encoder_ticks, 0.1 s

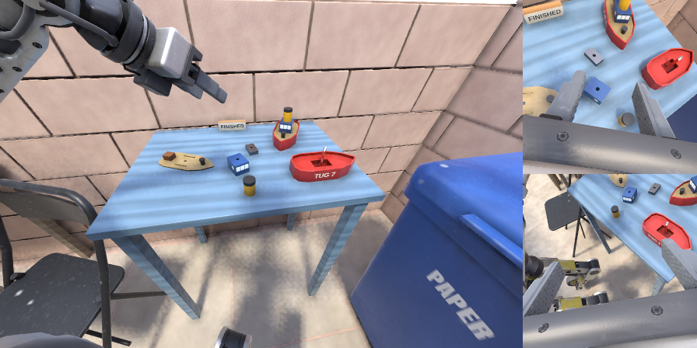R joints 118 64 -70 87 -36 95 -31, 373 -226 344, 8 80 -60, 99 -13 -5, 110. L joints 92 65 -52 127 -98 84 44, 441 210 225, 73 -26 -64, -31 -95 3, 54. Torso joints 231. Base. Head 15 39. Camera 123 22 315, 75 19 -63, 25 -97 0
3391,2771,1257,3039,1638,3128,1699,110,3100,2790,1458,3489,928,3003,2546,54,231,0,0,2048,2214,2494

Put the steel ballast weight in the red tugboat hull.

3390,2771,1257,3038,1638,3128,1698,110,3075,2695,1370,3484,737,3065,2721,54,231,0,0,2048,2213,2494
